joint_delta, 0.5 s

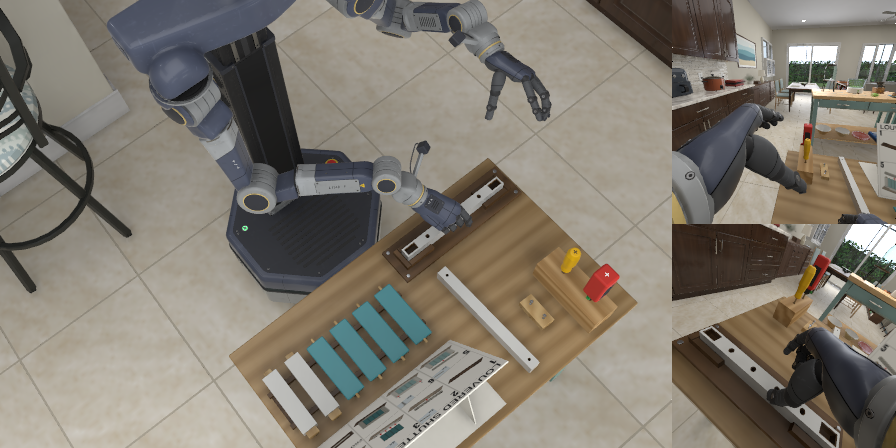R joints -19 28 -34 71 -2 -49 44, 509 163 87, 8 30 -95, 94 28 16, 42, tips 15 8 125, 15 87 125, 6 44 75, -10 40 66, -22 39 60. L joints 94 34 -66 120 53 -53 30, 499 323 362, 63 -46 -63, -77 -45 -44, 96, tips 15 12 123, 21 -106 124, 4 -106 125, -13 -107 122, -28 -104 102. Torso joints 611. Base. Camera 1029 -437 1779, -37 20 -91, 62 78 -8

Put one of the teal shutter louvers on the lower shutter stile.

R623474438554568530222492t500504500i501495500m500500499r500501500l501501500 Lt500500500i500500500m500500500 B500500500
